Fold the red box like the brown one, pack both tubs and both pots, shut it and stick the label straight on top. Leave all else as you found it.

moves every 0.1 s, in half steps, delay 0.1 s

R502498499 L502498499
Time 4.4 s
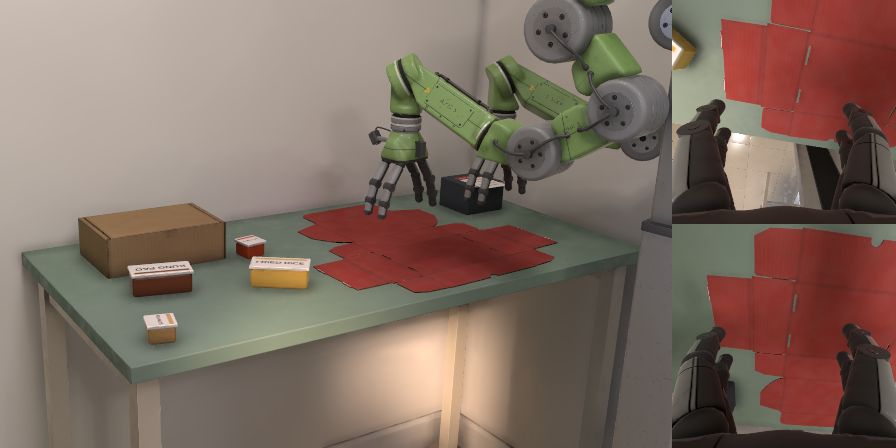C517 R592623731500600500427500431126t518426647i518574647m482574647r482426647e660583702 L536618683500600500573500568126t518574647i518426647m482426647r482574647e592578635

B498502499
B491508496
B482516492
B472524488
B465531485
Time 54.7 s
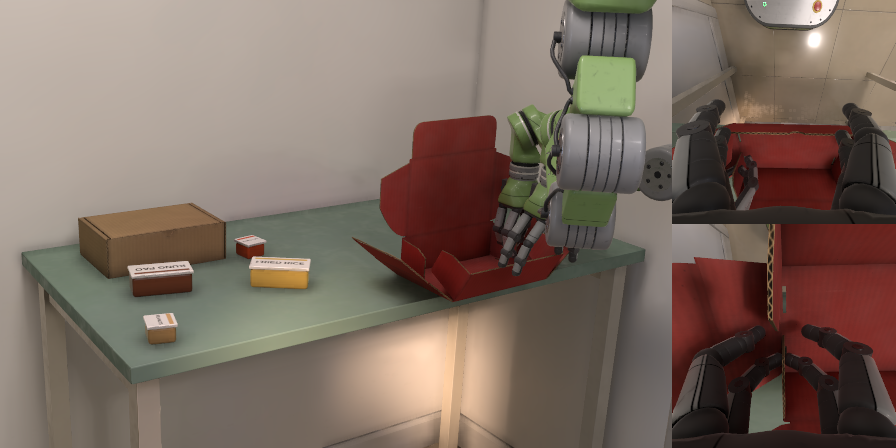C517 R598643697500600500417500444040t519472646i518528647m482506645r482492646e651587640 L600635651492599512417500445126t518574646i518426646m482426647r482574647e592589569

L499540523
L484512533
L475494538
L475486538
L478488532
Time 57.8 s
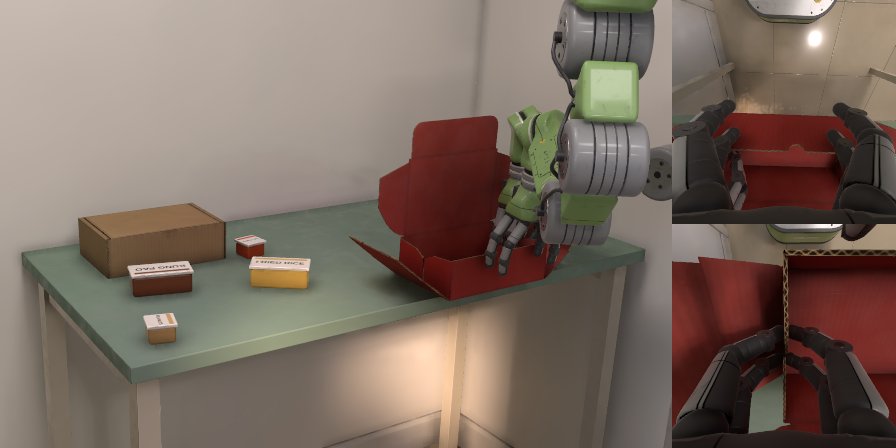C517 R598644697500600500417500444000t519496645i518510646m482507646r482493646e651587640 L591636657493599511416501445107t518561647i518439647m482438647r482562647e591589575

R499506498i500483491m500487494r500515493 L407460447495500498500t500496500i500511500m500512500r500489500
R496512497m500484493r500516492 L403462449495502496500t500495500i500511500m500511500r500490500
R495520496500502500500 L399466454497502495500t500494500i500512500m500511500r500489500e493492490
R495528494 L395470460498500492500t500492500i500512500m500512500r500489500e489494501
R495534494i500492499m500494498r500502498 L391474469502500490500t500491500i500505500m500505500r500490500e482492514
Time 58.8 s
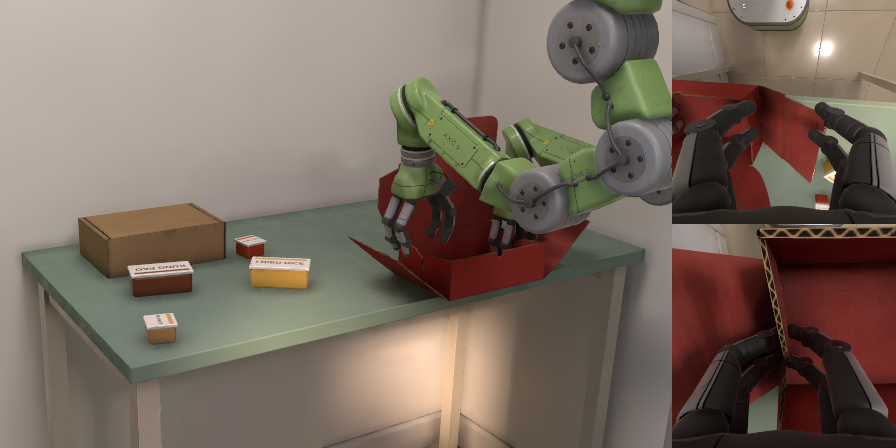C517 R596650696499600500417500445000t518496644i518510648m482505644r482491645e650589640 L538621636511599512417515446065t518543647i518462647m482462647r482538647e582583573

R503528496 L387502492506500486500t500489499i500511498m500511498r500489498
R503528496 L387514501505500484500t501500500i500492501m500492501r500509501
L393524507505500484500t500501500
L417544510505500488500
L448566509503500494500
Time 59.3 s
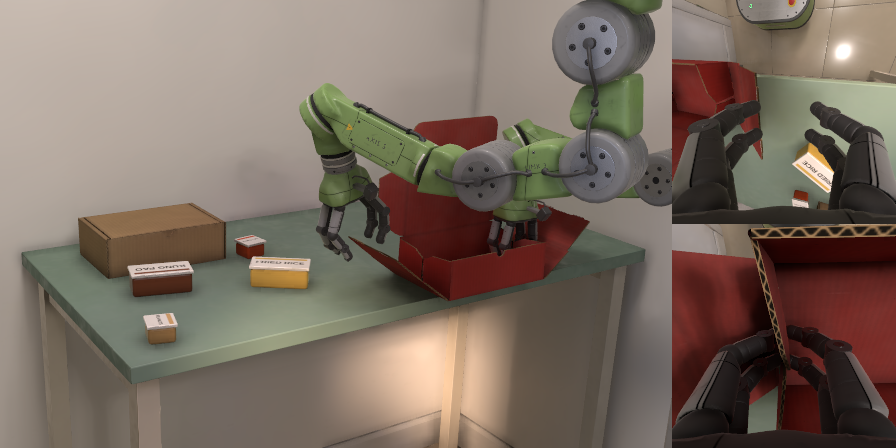C517 R596650696499600501416499445000t518495645i518509646m482505643r482491645e650590640 L511623634526595517420531449056t519537646i518465646m482465647r482536647e560577582

R505526497i500492497m500499501r500508499 L481574510503500496500r500501500
Ri500489495m500499502r500510499 L501564515
Ri500486494r500510499 L524532524503498501500
Rm500495500r500511498 L539494531
Rm500492498r500512497 L547466534
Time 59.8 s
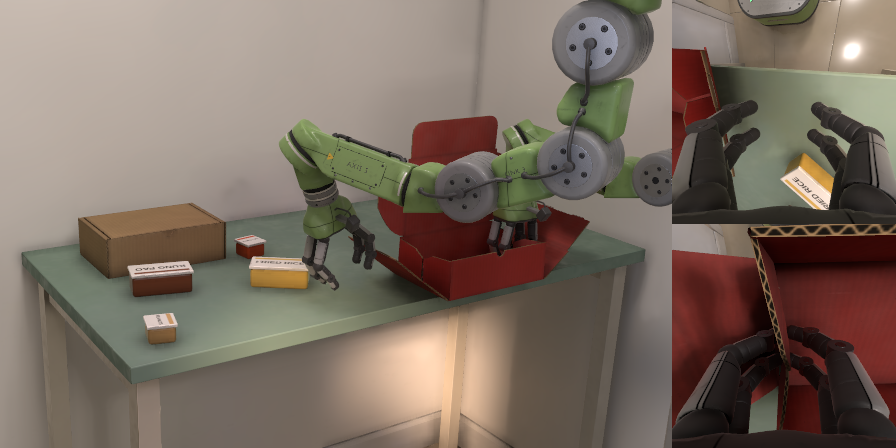C517 R596650696499600501416499446000t518496644i518509645m482507646r482492646e650590640 L509636638529594519421535449059t518538646i518463647m482463647r482538647e554583585

Rm500490496r500514495 L549458533
L549458533
L550460535499500498500
L553466536
L554472539i500499500
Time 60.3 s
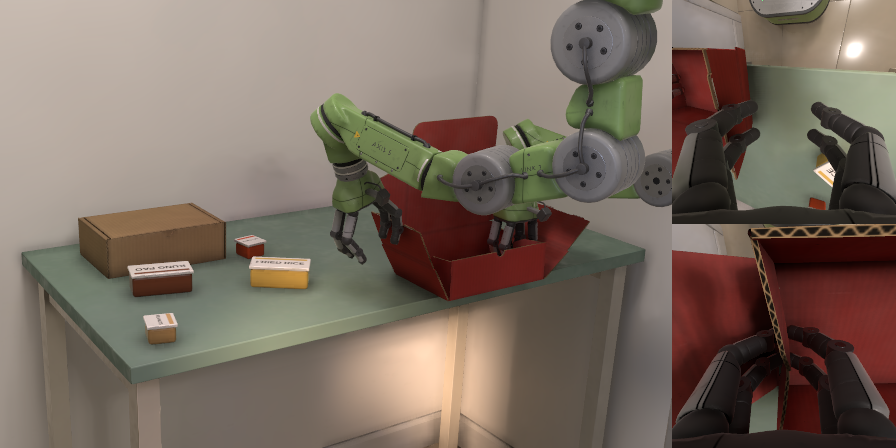C517 R596650696499600501416499446000t518496644i518509645m482507646r482493646e650590640 L521626646528594520421534449059t518538646i518463647m482463647r482538647e561580586

L557478540
L559484539
L559492539
R503524496 L560498541
R503518496 L558508542
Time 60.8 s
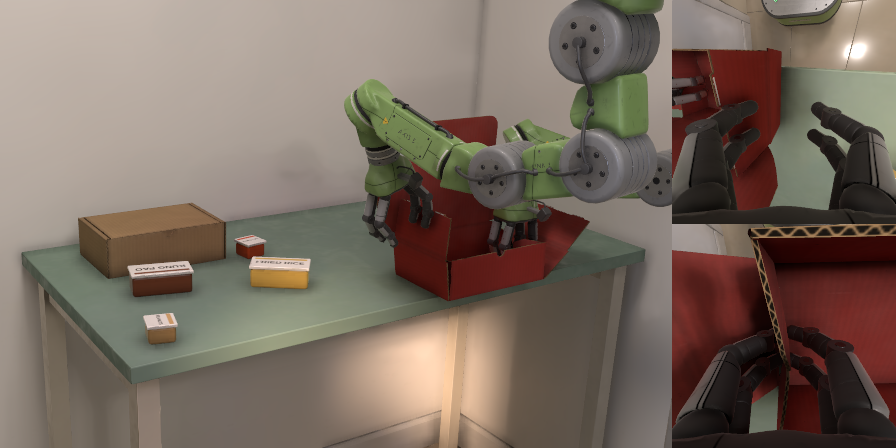C517 R596650696499600501416499446000t518496644i518509645m482507646r482493646e650590640 L536622656529594519421535449059t518538646i518463647m482463647r482538647e568578587

R504512495 L557520540
R503504496 L553536536
R503500496 L546550528498500501500i500496500m500498500
R503498496i500493498m500496498r500503498 L534558518495500507500m500497500
R503498496i500489496m500493496r500504496 L523558510490500516500
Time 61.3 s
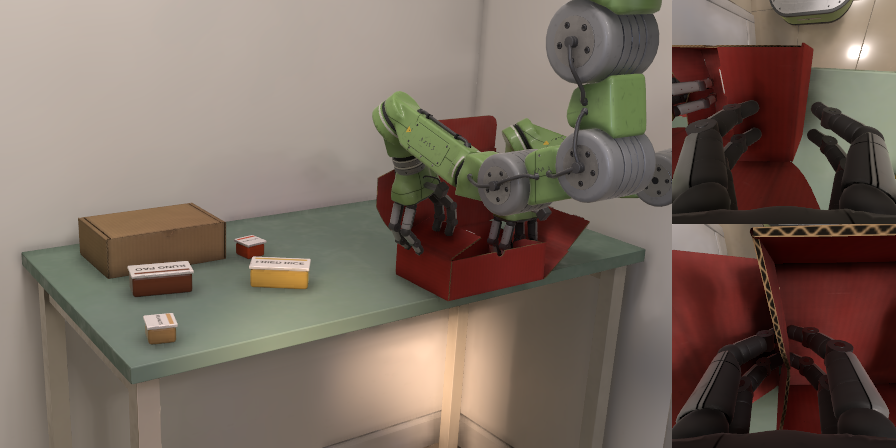C517 R596650696499600500416500445000t518495645i518509646m482508646r482494646e650590640 L549630665528594518421534449059t518538646i518463646m482465646r482538647e572581589

Ri500485494m500490494 L517552507486500525500i500500501m500496501
Ri500483492m500488493r500506495 L514546506481500533500i500501500
Ri500483491m500487493r500511494 L512536505479500534500
Ri500483491m500486493r500515493 L508526503481500528500
L505514502489500517500i500501500m500501500
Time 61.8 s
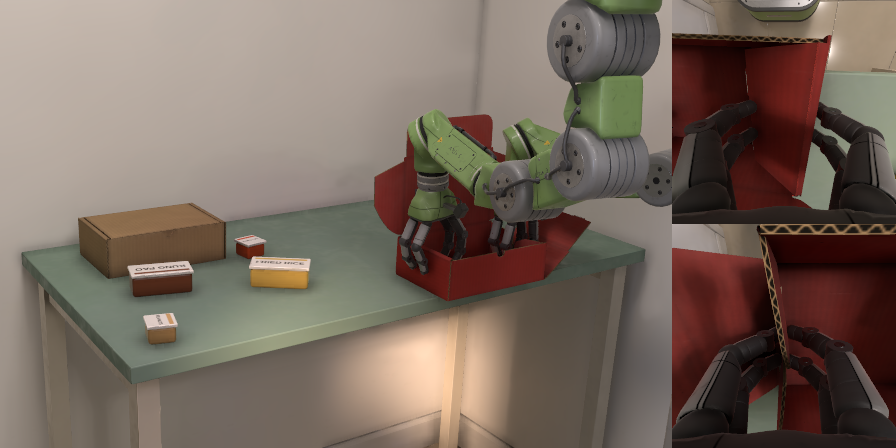C517 R596650696499600500416500445000t518495645i518509646m482505644r482491644e650590640 L552642666506600504416507446060t518538646i518462646m482460647r482538647e577585592

Lm500502500
hold
L499500498m500502500
Li500501501m500502500
Lm500503500
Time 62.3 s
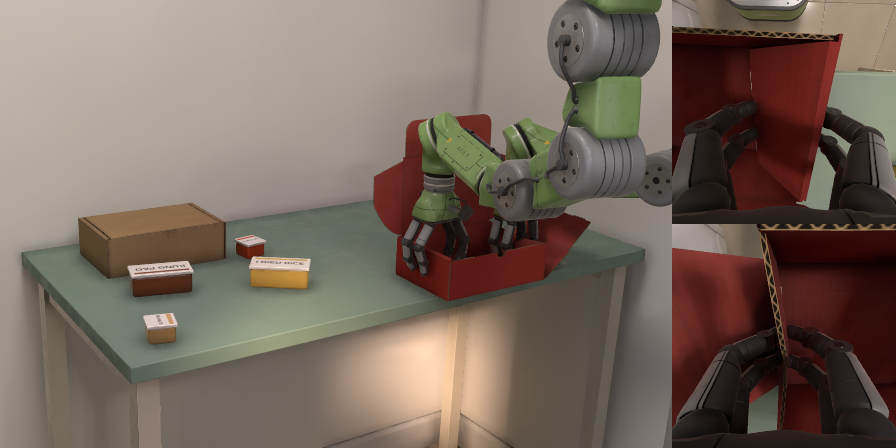C517 R596650696499600500416500445000t518495645i518509646m482505644r482492644e650590640 L552643666501600500416501446060t518538646i518462646m482461647r482538647e579585594

Lt500498500m500501500r500498500
L499502498t500495500r500495500
L498504496t501500500i500500499m500499500
L498506496t500495500i500509499m500509499r500492499
L498506496t500482496i500530492m500530493r500474493
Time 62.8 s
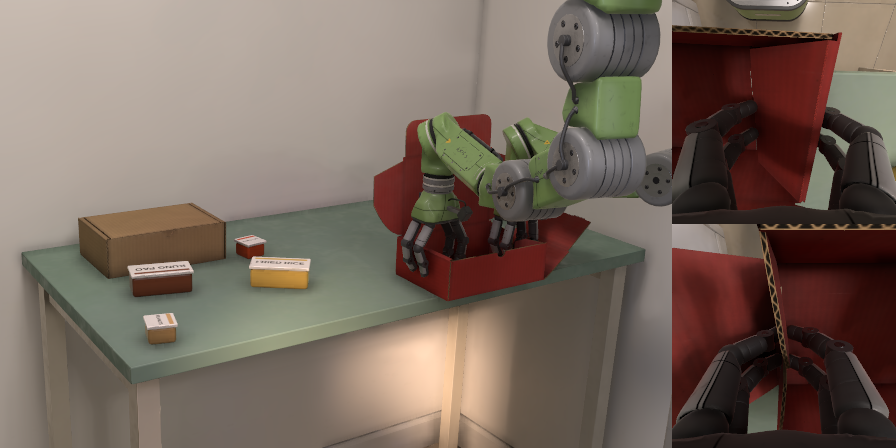C517 R596650696499600500416500445000t518495645i518509646m482505644r482492644e650590640 L552643666501600500416501446059t519537647i518462647m482461647r482535647e578586594

L495506496t500468489i500545482m500546482r500457482
L495506496t500467487i500542480m500542481r500454478
Ri500494498m500499501r500506500 L499506498t500475489i500526487m500526487r500462480
Ri500490497m500498501r500510499 L502504499t500474489i500525489m500524489r500462480
Ri500486495m500497501r500510499 L502502499t500479491i500521492m500520492r500467483
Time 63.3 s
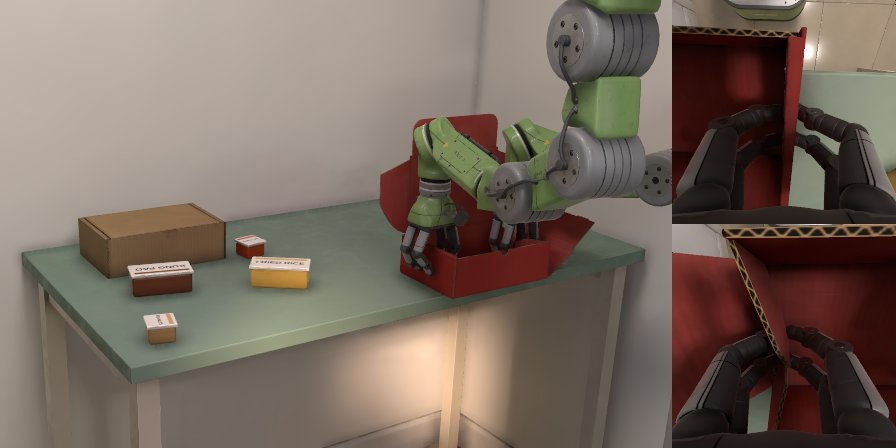C517 R596650696500600500416500445000t519495645i518510646m482506645r482491646e650590640 L550645665500600500416500445003t519513641i518494638m482493638r482513641e578586593

Ri500484493m500494499r500512497 L498500496i500522490m500521490r500468482
Ri500483492m500490497r500515494 L498502496i500523488m500522489r500468480
Ri500483492m500487494r500517492 L495504496t500481489i500524487m500523487
L495504494r500468479
L495504494
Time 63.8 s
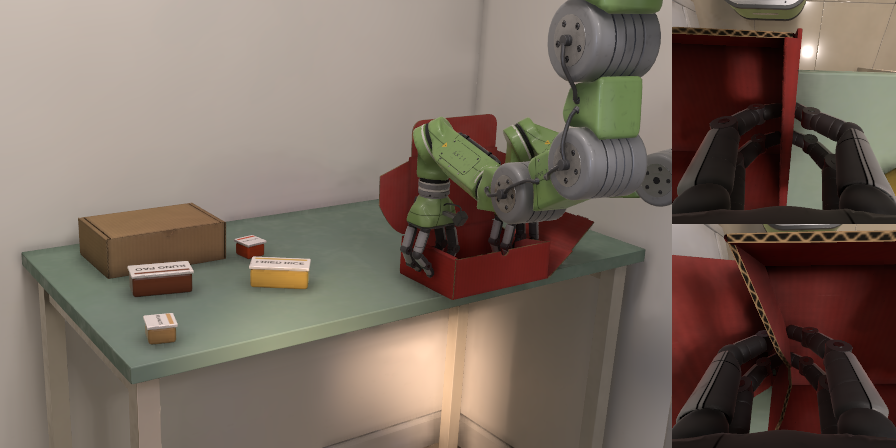C517 R596650696499600500416499445000t518495645i518509646m482508647r482493647e650590640 L549645665501600500416501445003t519512642i518493640m482492640r482511642e578586593

Ri500494497m500495496r500503496 L494504492
Ri500490495m500493496r500502497 L494504492
Ri500486493m500491495r500502497
Ri500483492m500488493r500506495 L497502495
Ri500483492m500486493r500510495 L497502495
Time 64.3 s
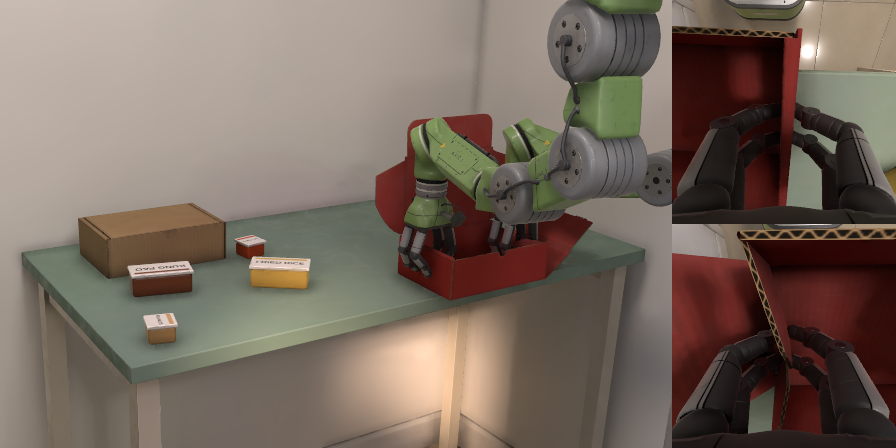C517 R596650696499600500416499445000t518496645i518510646m482507645r482491645e650590640 L548645664501600500416501445003t519512642i518493640m482492640r482511642e578587593

Rm500485493r500514494 L497500495
L497500495
L497498495
Lt500480488i500524487m500523488r500468478
L498498496
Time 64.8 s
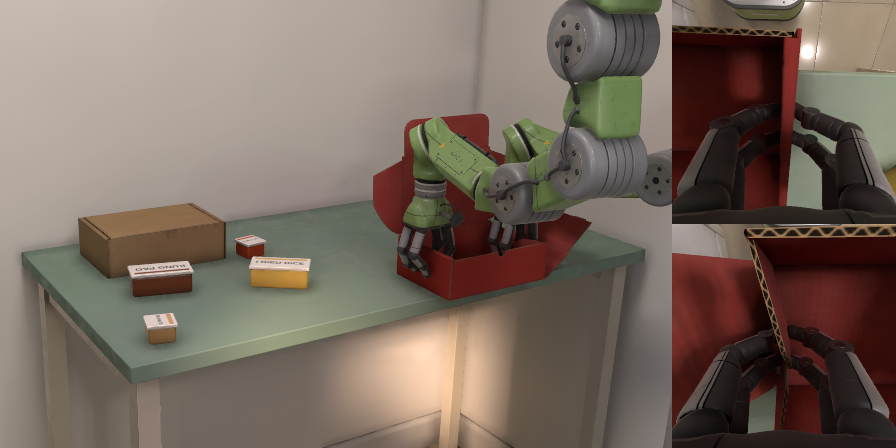C517 R596650696499600500416499445000t518496645i518510646m482506644r482492645e650590640 L548645664501600500416501445003t519511642i518492640m482492640r482511642e578587593

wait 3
Rt500505497i500497499m500499500r500502500 Lt500485492i500518492m500517493r500474484
Rt500501500i500499500m500499500r500501500 Lt500490495i500510497m500509497r500481489
Rt500499500i500501500m500501500r500499500 Lt500494497i500505500m500504500r500486493
Rt500498500m500501499r500499499 Lt500496498i500502501m500501501r500489495
Rt500498500i500501500m500502500r500498500 Lt500498499i500501501m500499501r500491496
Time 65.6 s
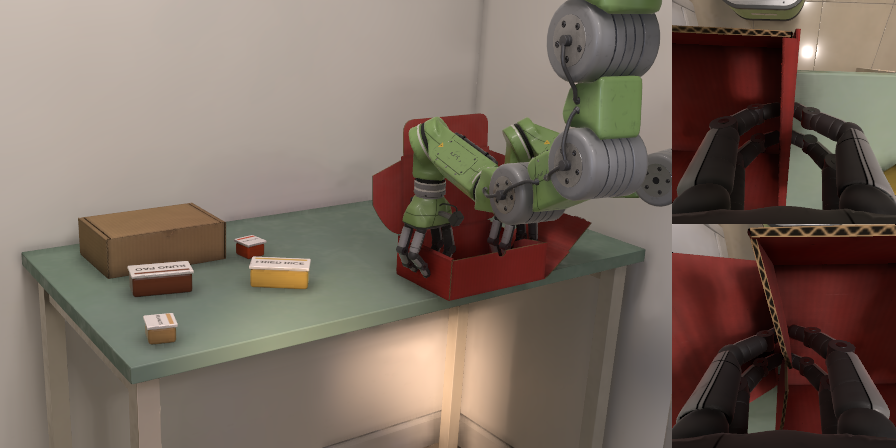C517 R596650696499600500416500445001t518495645i518512647m482508645r482491645e650590640 L547645663501600500416501445005t519512642i518491642m482490642r482511642e578586592

Rt500497500i500502500m500502500r500498500 Lt500499500i500501500m500499501r500493497
Rt500491501i500506500m500507501r500492501 Lt500501500i500501499m500499500r500494497
Rt500491501m500507501 Li500500499r500496498
Ri500503500m500506501r500494501 Lt500495499i500507499m500506499r500490497
Rt501496500i500501500 Lt500496500i500509497m500509497r500493498
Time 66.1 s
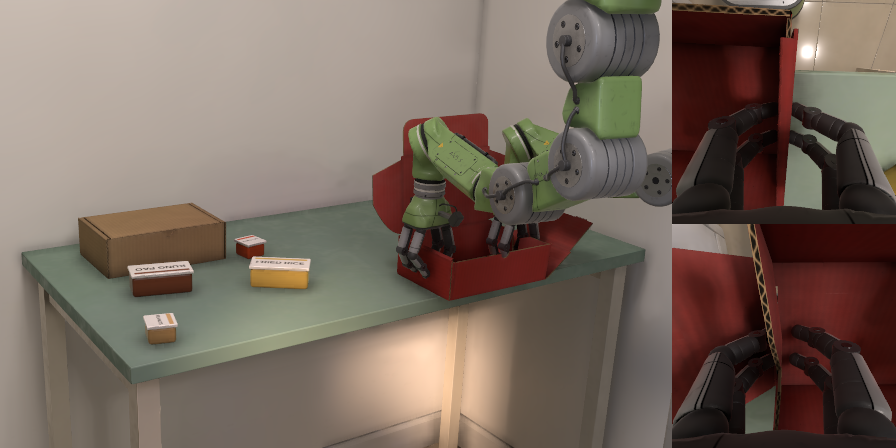C517 R596650696499600500416499445015t518486646i518517646m482514645r482484646e650590640 L547645664501600500416501445008t519512642i518488643m482487643r482510642e578587592

R502494499t501497501m500502501r500498501 Lt500497501r500493499
R501488497t501497501r500498501 Lm500508497
R502474499t500497501 Li500508497
R503456501t500499500r500501500 Lm500507498r500493497
R505450502500502500500 L499504498t500497499i500507498
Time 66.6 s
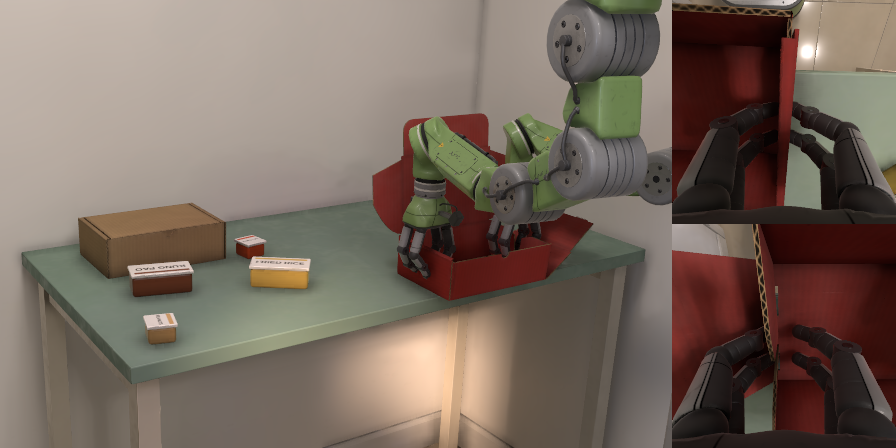C517 R596646696499600500416499445019t519482647i518517646m482517647r482482647e650589640 L547645664501600500416501446006t519511644i518489644m482488644r482510644e578586592

R507460501t500501500 L500506500
R505476502 L500508500500502500500
L500512500
R500498500 L498512501m500506498
L498512501
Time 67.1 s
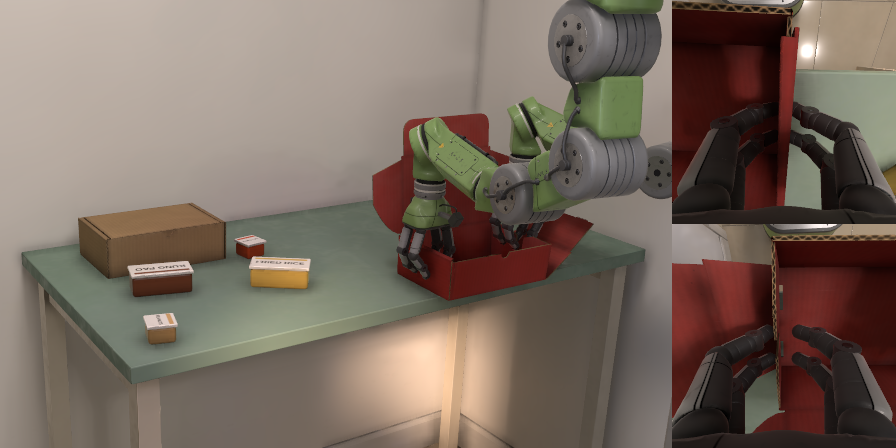C517 R597639696499600500416499446019t519483647i518517646m482517647r482483646e650586640 L547646664500600500416501446005t519511644i518489644m482489644r482510643e577587593

L500510500
hold
Li500506498
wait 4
R501498497
R501496497 Lt500497498
hold
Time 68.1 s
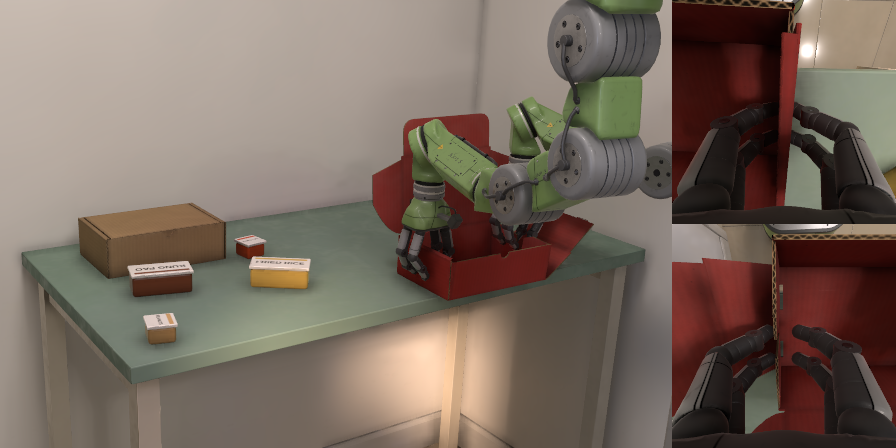C517 R597639696499600500416500446019t519483647i518517646m482517647r482483646e650586640 L547646664500600500416501446005t519511644i518490644m482489644r482510643e577587593

hold
hold
R507478501t500495500i500505500m500505500r500495500 Lm500505498
R515456503500502500500t500490500i500511500m500511500r500490500
R532436513499502503500t500485500i500516500m500516500r500485500
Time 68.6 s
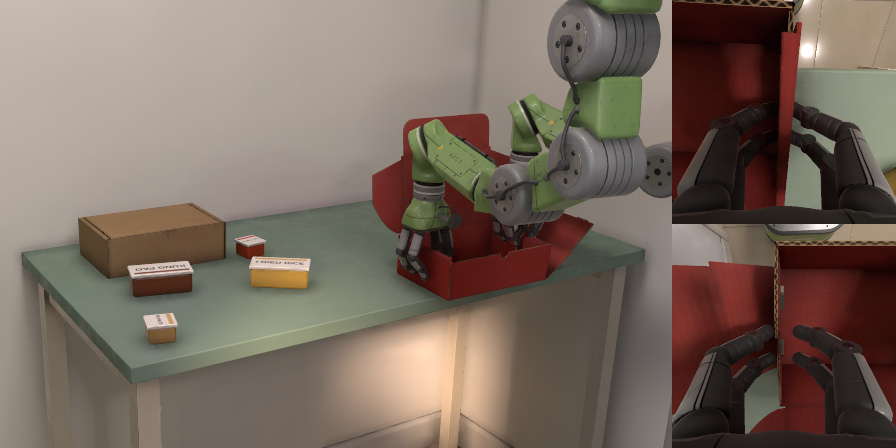C517 R598636696499600500416499446023t519480647i518519646m482519647r482481646e651586640 L547646664500600500416501446005t519511643i518490644m482489644r482510643e577587593

R550428521496502505500t500484500i500517500m500517500r500483500
R570432533492502511500r500488500
R584446544490502515500
R594466550490500515500e536472522 Le500504500
R595482552490500515500e536476526 Lt500496499e500506500
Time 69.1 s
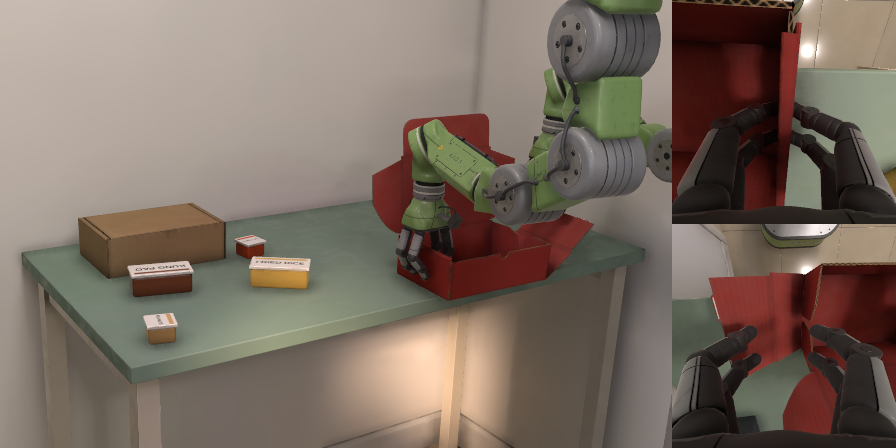C517 R614621704490599495415489448059t519463647i518537646m482537647r482463647e657580643 L547646664500600500416501446005t519511643i518490644m482489644r482510643e577587593

R597498555489500517500e535486531
R597510555489500517500e536494538
R590524550490500516500e533498541
R575536544491500514500e529502539
R548556531494500510500e520512530
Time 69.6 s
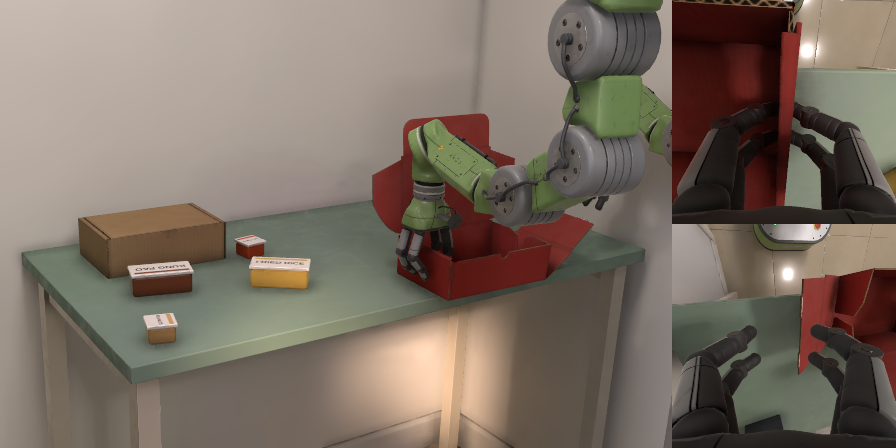C517 R637623717475596485419471450060t519462647i518538646m482537647r482463647e666576651 L547646664500600500416500446005t519511643i518490644m482488644r482510643e577587593

R521570518497500506500
R495564503
R477540492501502502500
R464504478
R456476471501500502500
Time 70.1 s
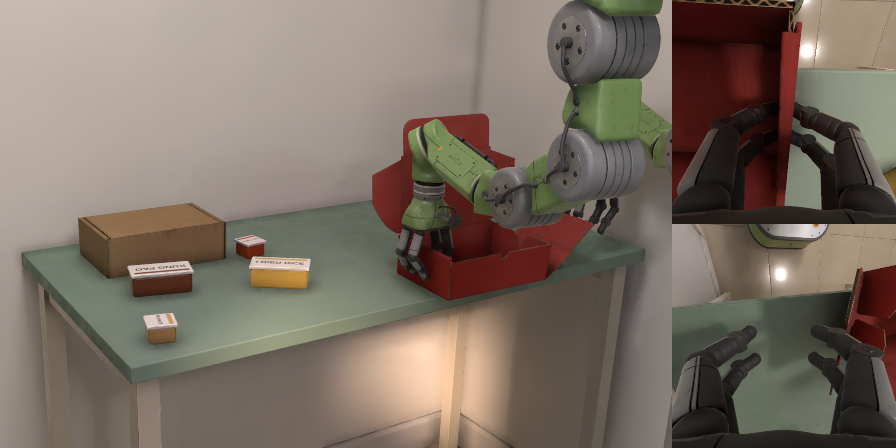C517 R639636720471594482420466451060t519462647i518538646m482537647r482463647e668581655 L547646664500600500416500446005t519511643i518490644m482489644r482510643e577588593

R449460468
R447462464
R445466464
R444466466m500502500
R444466466m500501500
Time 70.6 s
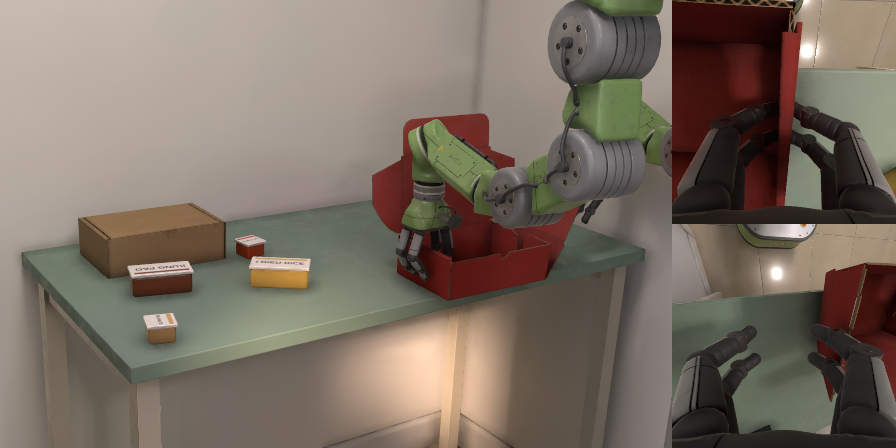C517 R627627712470594482420465451059t519462647i518537646m482537647r482463647e665580650 L547646664500600500416500446005t519511644i518490644m482489644r482510643e577588593

R445474464 Lt500496498m500504499
R442480463 Li500505499
R442488463
R439494462 Li500505498
R439500462
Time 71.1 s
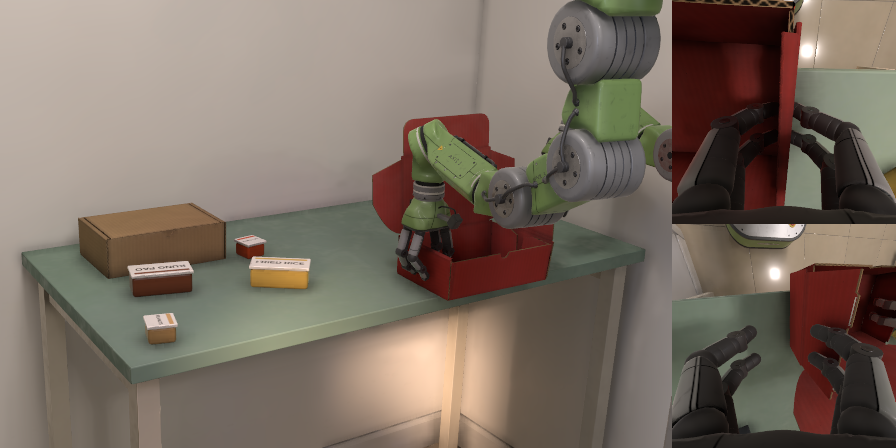C517 R612622704470594483420466451059t519462647i518537646m482537647r482463647e661580646 L547646664500600500416500446005t519511643i518489644m482488644r482510643e577588593

R440512464 Li500506498
R447526467
R453542471500500500500
R462552475501500497500m500503501
R475558482506500490500i500503501
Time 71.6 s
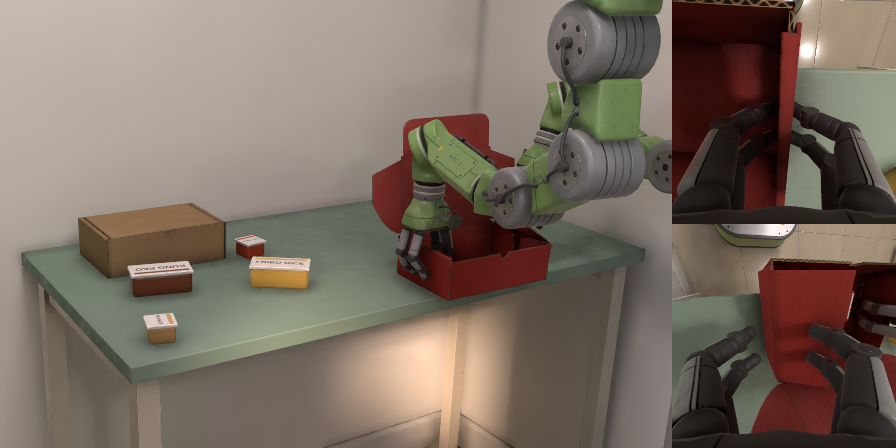C517 R598628695471594482420466451058t519462647i518536646m482536646r482463647e657585643 L547646664500600500416500446005t519511643i518489644m482488644r482510643e577588593

R485556488513500482500m500504501 Lt500495498
R488550490517500473500i500501500
R489542492519500467500i500499500
R490532494520500469500
R493522495516500476500
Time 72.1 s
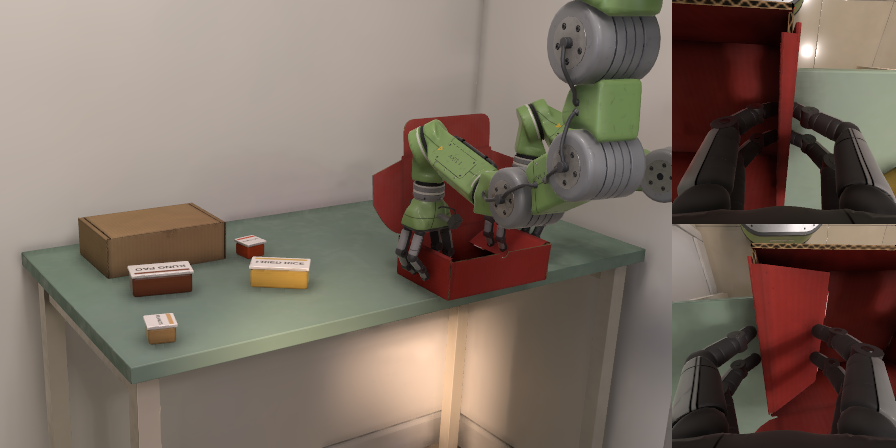C517 R595641693491599494415489448061t519462647i518539647m482539647r482463647e652588640 L547646664500600500416501446005t519511643i518489644m482488644r482510643e577588593

R498510496509500486500
Rm500499500
hold
Rm500498499
Rt500503500m500500499r500503500
R502502499t500505500r500505500
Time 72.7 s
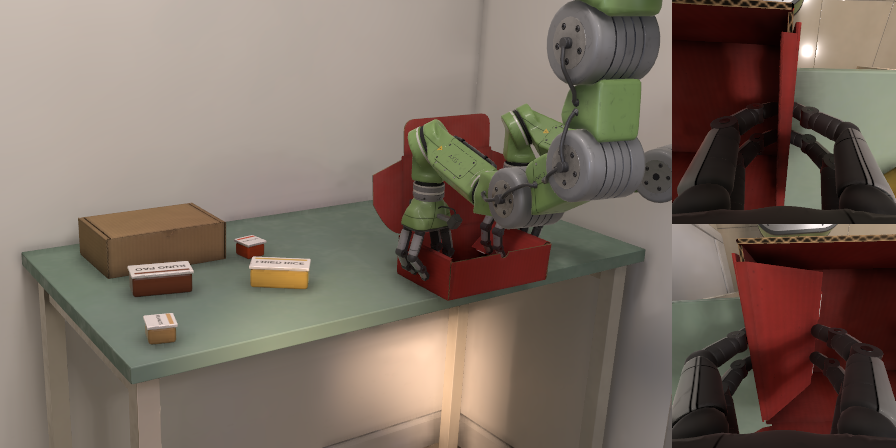C517 R594642693499600499415499448060t519462647i518538647m482539647r482463647e650588639 L547646664500600500416501446005t519510643i518489644m482488644r482509643e577588593

R503504501t500505500i500501500
R504506503t500501500i500498500m500498501r500501500
R505508502t500505499i500489499m500490500r500508499
R505508502t500506499m500489499r500509499
R505508502t500507499i500489499m500490499r500509499
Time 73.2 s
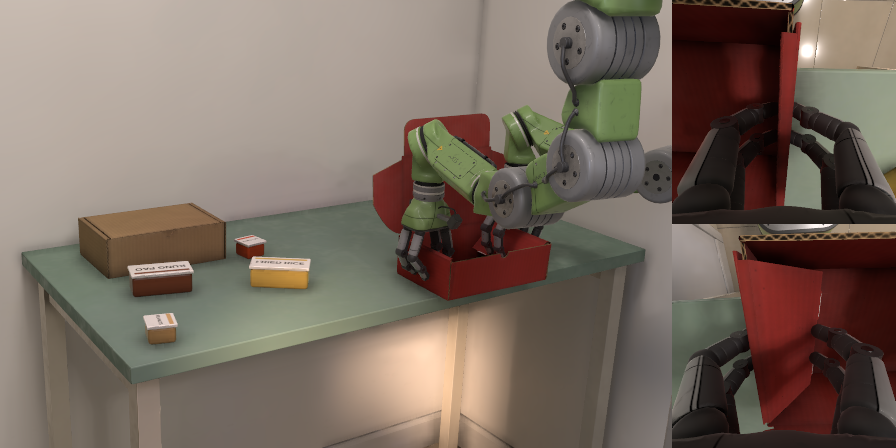C517 R595643693499600499415499448055t519466647i518537647m482538647r482466647e650588640 L547646664500600500416501446005t519510643i518489644m482488644r482509643e577588593

R505506502t500507499i500492499m500493499r500509499
R505506502t500509498i500490498m500492499r500512498e500496500
R505506502t500509498i500489498m500490498r500513497e500496500
R505504502t500510498i500488497m500489498r500514497e501498502
R505502502t500510498i500488498m500489498r500514497e501502502
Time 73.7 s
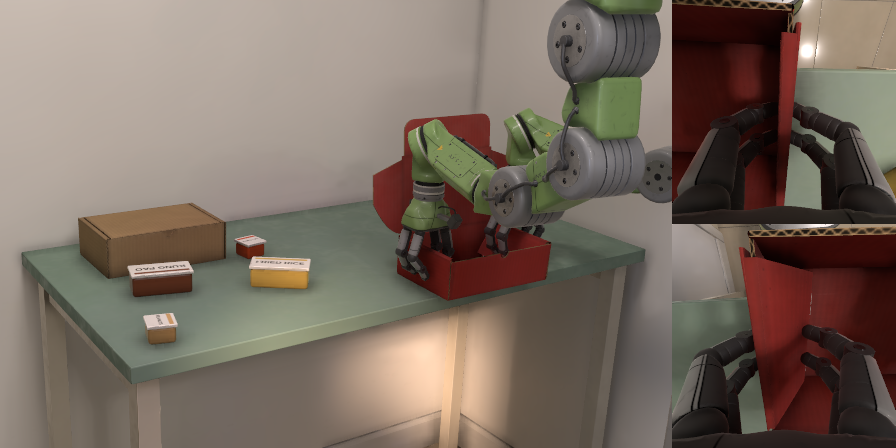C517 R596645694499600500415499448036t519474645i518526645m482527645r482474646e651588639 L547646664500600500416500446005t519510643i518489644m482488644r482509643e577588593

R504502500t500510498i500488497m500490498r500515496e501500502
R504502500t500510498i500489498m500490498r500515496
R504500500500500500500t500511497i500489497m500490497r500516495
R503500501t500511497i500488497m500490497r500517495
R503500501i500487495m500488496r500517494
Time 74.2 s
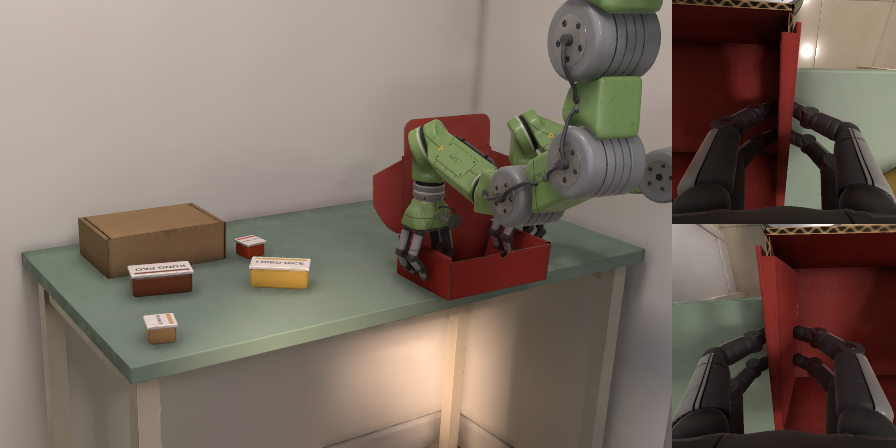C517 R598645695499600500415499448018t519483644i518517644m482517644r482483644e651588639 L547646664500600500416500446005t519510643i518489644m482488644r482509643e577588593

Rt500511497i500485495m500487496r500517494
R502498499t500511496i500483494m500485495r500517493
R502496499t500511495i500483493m500485494r500518492
R502496499t500511495i500484493m500485494r500519492
R502496499t500511495i500485493r500519491
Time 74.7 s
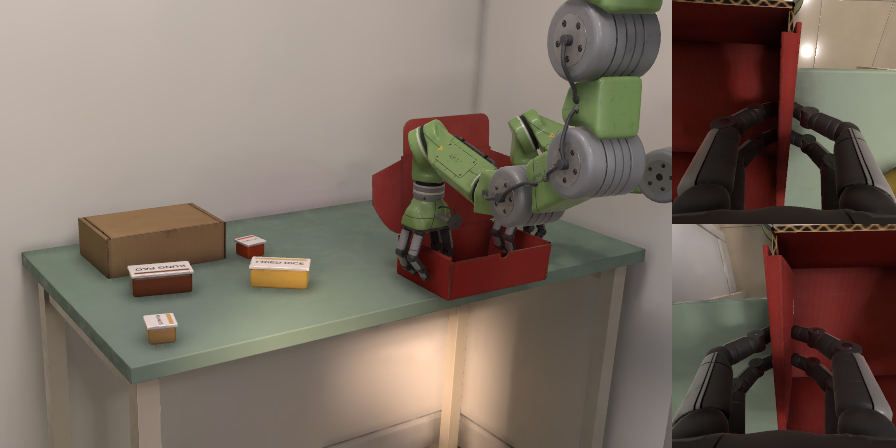C517 R599645696499600500415499448011t519487644i518513644m482513644r482487644e652588640 L547646664500600500416500446005t519510643i518489644m482488644r482510643e577588593

Rt500510496i500487494r500518492
R499496498t500514495i500483493m500485494r500522490
R499496498t500514494i500481492m500483493r500523489
R499496498t500515493i500480491m500482492r500524488
Rt500515492i500478489m500480490r500524487
Rt500516492i500477488r500526486
Rt500517491i500476487m500478489r500527485
Rt500518490i500476486m500478488r500528484
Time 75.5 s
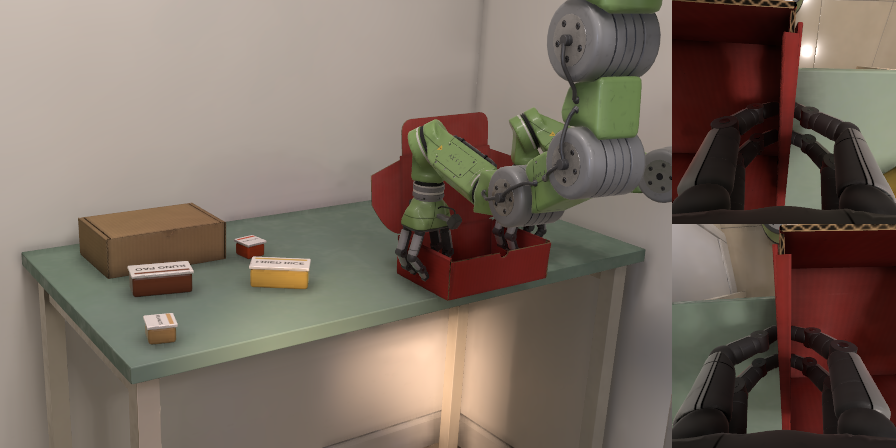C517 R599645696500600500415499448003t519490644i518510643m482510643r482490644e652588640 L547646664500600500416500446005t519511643i518489644m482488644r482510643e577588593

Ri500474485m500476487r500529483
Rt500519490m500475486
Rt500516491i500476487m500479488r500526485
Rt500513494i500482491m500484492r500521489
R499498498t500510496i500486494m500488495r500517492
R499500498t500508496i500488495m500491496r500514493 L502504499500502500500
R499502498t500507497i500490496m500493497r500513494
R500504500t500506497i500491496m500494497r500511495 L500504500500504500500
R498504501t500505498i500492497m500495498r500510496 L499504503
R494504505i500493497m500495498 L494502505i500507497r500494498
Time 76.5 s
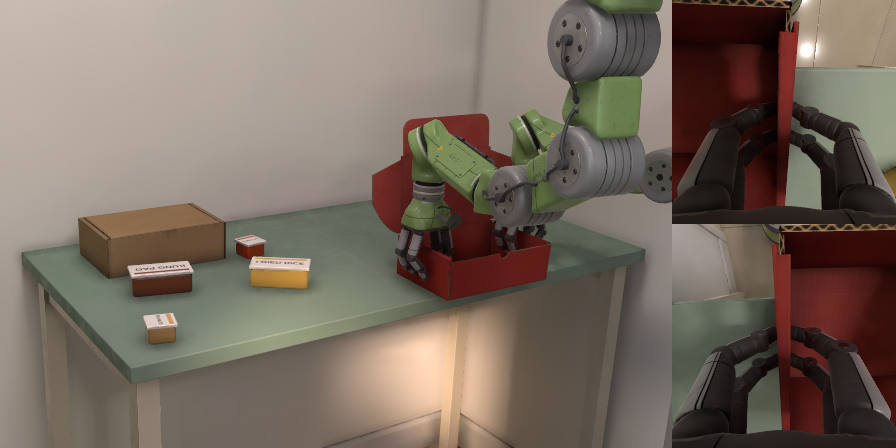C517 R599646696499600500415499448005t519490644i518511644m482511644r482490644e652588640 L547646664500600500415500448005t519510643i518489644m482488644r482510643e577588593

R489502510t500504498m500496498r500509496 L489500510
R483500516i500494497 L485498515
R475498522500498500500 L479498520
R469498527m500496499r500508497 L473498526
R465496532i500494498 L468496530500498500500m500504499
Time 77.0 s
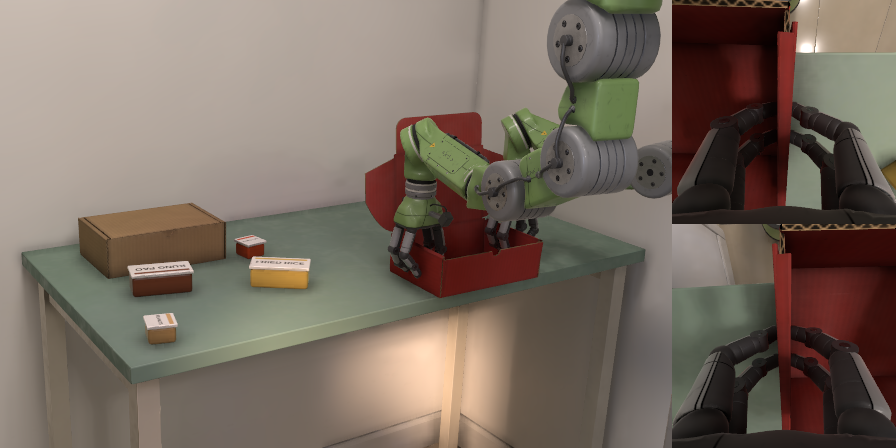C517 R595646700500600499415499448006t519490644i518511644m482511644r482490644e649587643 L543646668500600500415500448005t519510643i518489644m482488644r482510643e575586597

R462498536500498500500t500503499 L464498535
R459498538 L462498536
R459498538501496502500 L462498536
R460498537 L463498533501498502500
R464498535m500497499 L467498531
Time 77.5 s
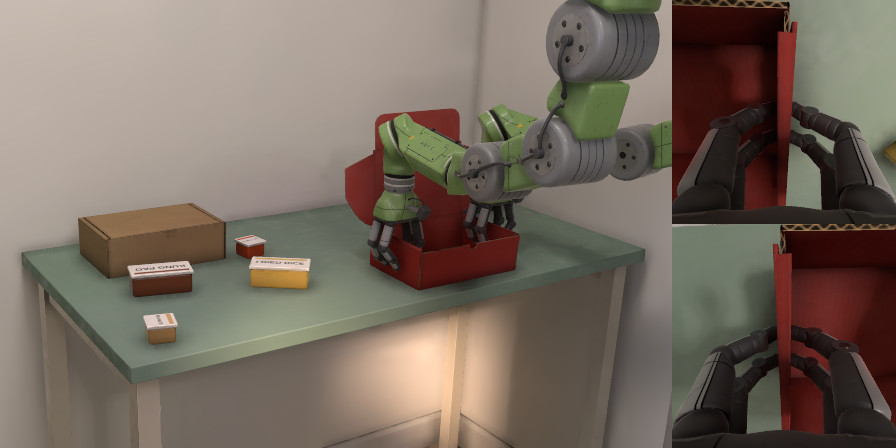C517 R585645710500600499416499446006t519490644i518511644m482511644r482490644e639582653 L533646677501600500415500447005t519510643i518489644m482488645r482510643e568582607

R469500527502498499500 L471500527
R475502522 L477502521502498499500
R482504514 L486504512
R490506507 L492504506500500500500
R496504502
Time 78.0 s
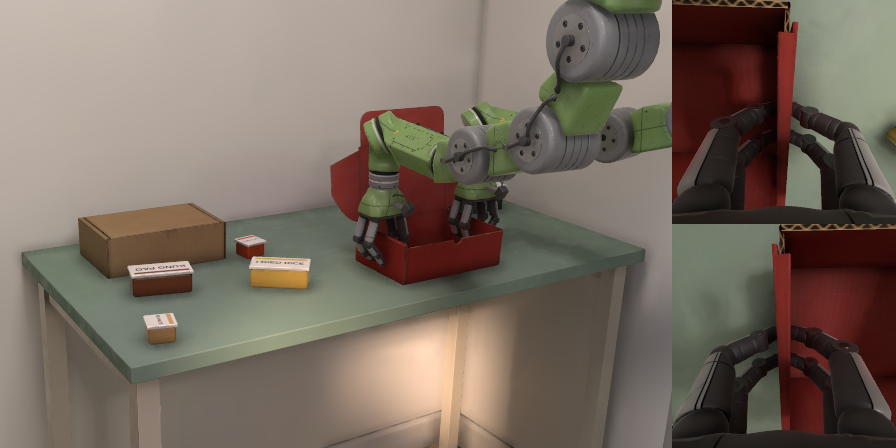C517 R578646716500600500416500445006t519490644i518511644m482511644r482490644e631575660 L527646683501600501416501445005t519510643i518489644m482488645r482510643e563576614

R500504500 L500504500
hold
L502504499
Ri500495498r500506497 Lt500497499i500506498m500503499r500495498
Rt500501500i500498500m500499500r500502500 Lt500499500i500502500m500501500r500498500
Rt500499500i500501500m500501500r500499500 Lt500501500i500499500m500499500r500501500
Rt500498500r500499500 Lt500501500i500499500r500501500
Rt500498500i500502500m500502500r500498500 Lt500502500i500498500m500498500r500502500
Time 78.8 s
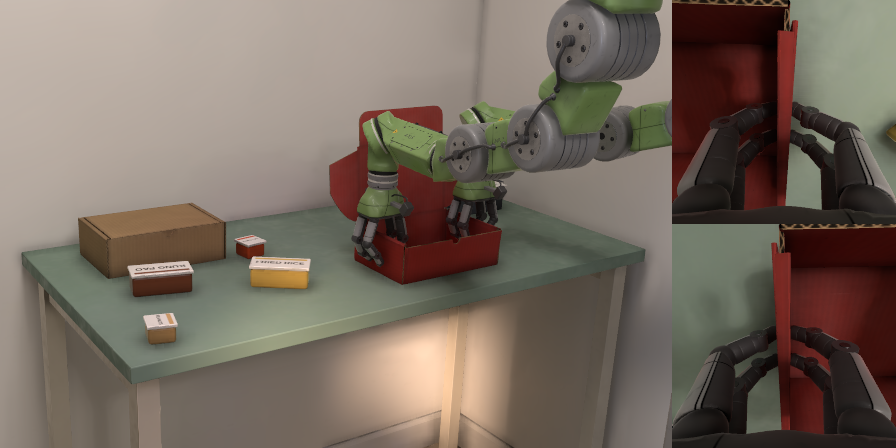C517 R578646716500600500416500445008t519489644i518512644m482512644r482489644e631575661 L526647683500600500416501445007t519511643i518488645m482487645r482511644e562576615

Rt500498500i500502500m500503500r500498500 Lt500503500i500498500m500497500r500502500
Rt500494501i500507501m500507501r500493501 Lt500507501i500493501m500492501r500507501
Rt500486502i500514502m500514502r500486502 Lt500514502i500486501m500486501r500514502
Rt500481502i500519502m500519502r500481502 Lt500519502i500481501m500482501r500520502
Rt500479501i500521501m500521501r500479501 Lt500522502i500479501m500480501r500522502
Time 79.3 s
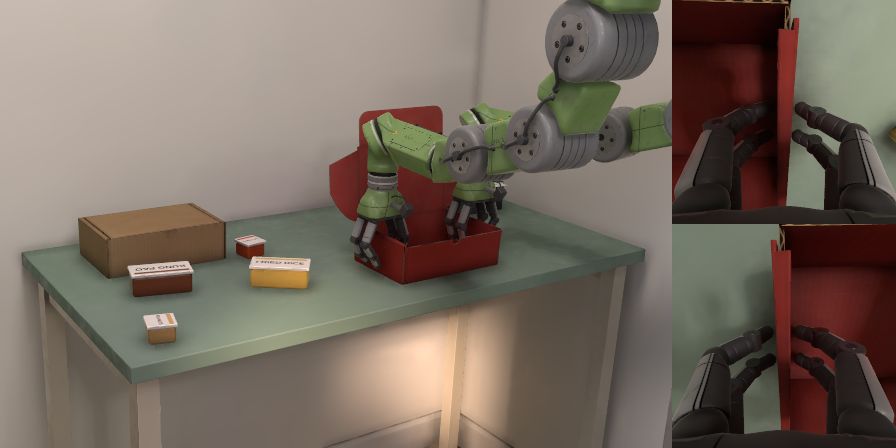C517 R578646716500600500416500445028t519478646i518522646m482522646r482479646e631575661 L526647683501600500416500446028t519522645i518478646m482477646r482520645e562576615

Rt500480500i500521500m500521500r500479500 Lt500521501i500479500m500480500r500522501
Rt500481500i500521500m500520500r500479500 Lt500520501i500479501m500480501r500521501
Rt500481500i500520500m500520500r500480500 Lt500519500i500480500m500480500r500520500
Rt500482500i500520500m500520500r500480500 Lt500518500i500481500m500480500r500520500
Rt500483500i500519500m500519500r500481500 Lt500519500i500481500m500481500r500519500
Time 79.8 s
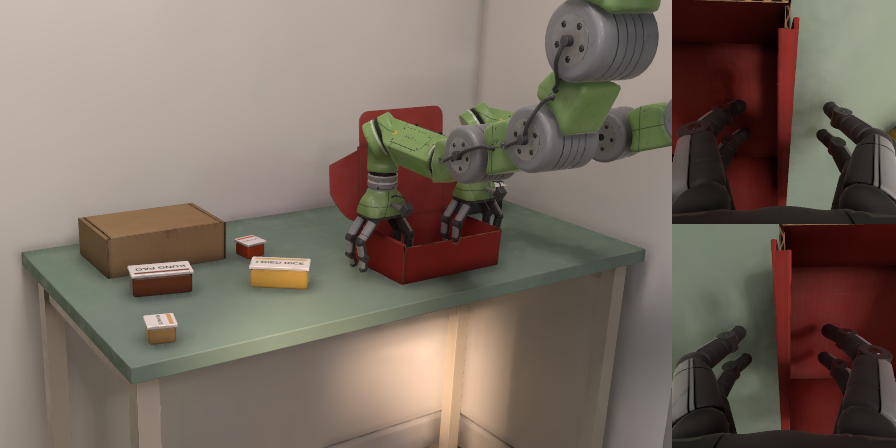C517 R578646717500600500416500445090t519447647i518553647m482553647r482448647e631575661 L526647683501600500416500446092t519554647i518447647m482447647r482552647e562576615

Rt500483500i500518500m500518500r500481500 Lt500515501i500482500m500482500r500518500
Rt500490501 Lt500509500
Rt499493500 Lt500506499
Lt500502499
hold
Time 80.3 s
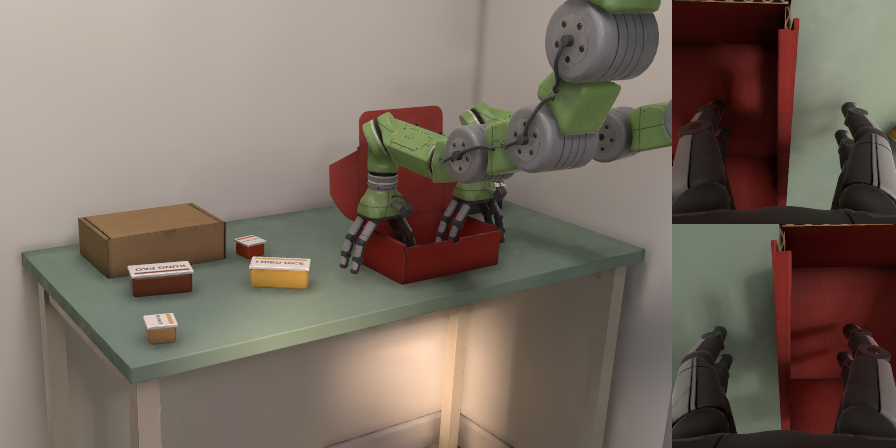C517 R578646716500600500416500445126t519427647i518574647m482574647r482426647e631575661 L526647683501600500416500446126t519574647i518426647m482426647r482574647e562576615

hold
hold
R501496497 L502496499
R501488497 L502488499
R501478497 L502478499
R501466497 L501466497
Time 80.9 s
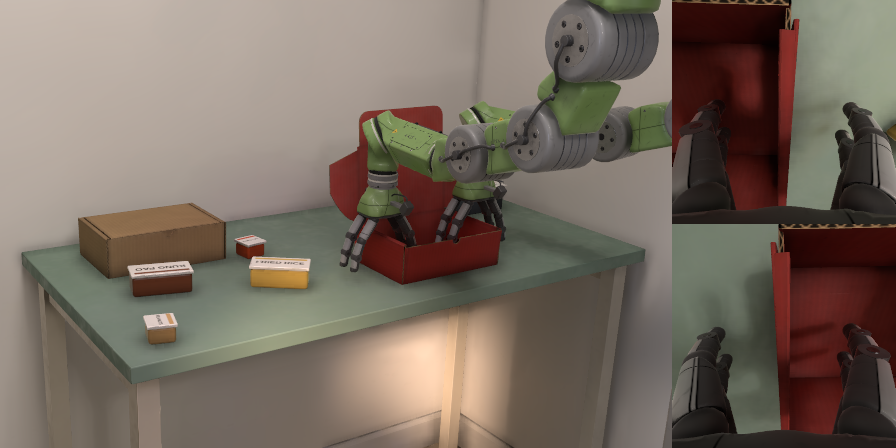C517 R578645716500600500416500445126t518426647i518574647m482574647r482426647e631575660 L526646683501600500416500446126t519574646i518426647m482426647r482574647e562576615

R503458496 L501458497
R501452497 L502452499
R501452497 L502452499
R501452497 L502452499
R501454497 L500452500
